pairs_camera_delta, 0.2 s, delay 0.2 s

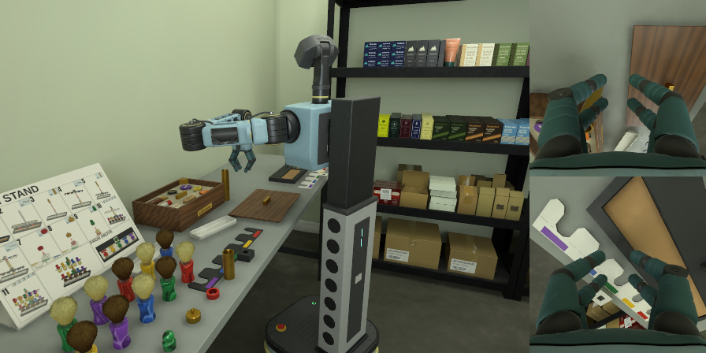R 184 -51 1753, 1 95 30, -50 -26 83, 30, tips 18 -23 131, 19 23 131, -19 23 131, -19 -23 131. L -96 -37 1520, 1 96 29, 94 9 -33, 27, tips 19 22 131, 19 -22 131, -19 -21 131, -19 21 131. Base. Camera 553, -1 -95 -30

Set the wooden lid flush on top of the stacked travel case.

R: position x=+0 y=+0 z=+0 grip=+1 thumb thumb_x=+0 thumb_y=+0 thumb_z=+0 index index_x=+0 index_y=+0 index_z=+0 middle middle_x=+0 middle_y=+0 middle_z=+0 ring ring_x=+0 ring_y=+0 ring_z=+0 | L: position x=+14 y=+44 z=+24 rotation rx=+0.4 ry=-0.1 rz=-0.6 grip=+1 thumb thumb_x=+0 thumb_y=+0 thumb_z=+0 index index_x=+0 index_y=+0 index_z=+0 middle middle_x=+0 middle_y=+0 middle_z=+0 ring ring_x=+0 ring_y=+0 ring_z=+0 | base forward=+0 left=+0 turn_left=+0.0
